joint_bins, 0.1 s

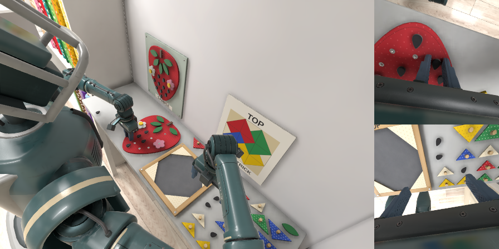R joints 94 71 -87 123 -85 95 -132, 369 -288 169, 1 0 -100, 8 -100 0, 110. L joints 57 51 -77 128 66 -93 -102, 327 176 23, 0 1 -100, -6 100 1, 23. Torso joints 382. Base. Camera 79 -434 742, 52 49 -70, 75 -66 9

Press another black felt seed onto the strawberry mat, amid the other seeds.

128 128 128 128 128 128 128 255 128 128 128 128 128 128 128 69 128 128 128 128
